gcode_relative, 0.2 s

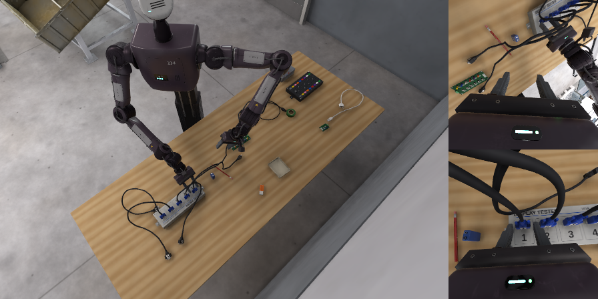R 512 104 74, 47 46 -75, 70 -71 1, 43. L 341 275 269, 4 -48 -88, 23 -85 48, 58. Base. Camera 1025 341 1505, -47 -4 -88, -6 100 -2

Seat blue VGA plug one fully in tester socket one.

T1 G91 G1 X-12.2 Y-15.1 Z18.8
